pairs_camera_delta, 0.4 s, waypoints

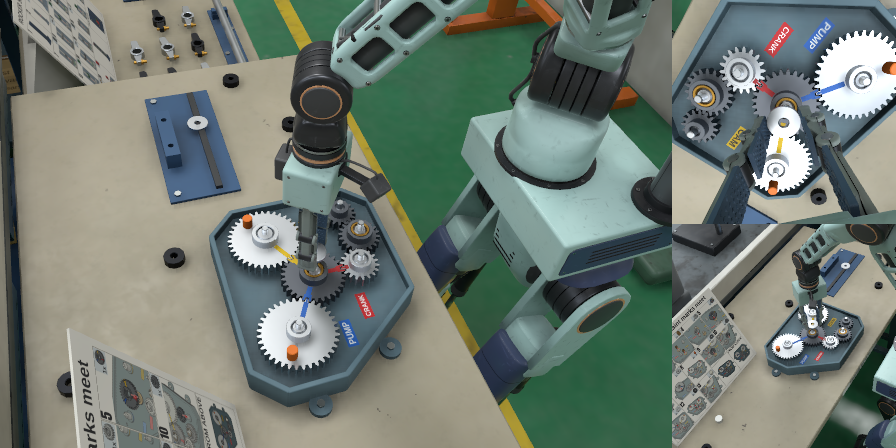R -32 29 916, -7 64 76, -29 72 -63, 36. Base. Camera 828, 7 -65 -75

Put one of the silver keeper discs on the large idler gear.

position x=+2 y=+7 z=+0 rotation rx=-0.2 ry=-0.2 rz=-0.5 grip=-12 | base forward=+0 left=+0 turn_left=+0.0
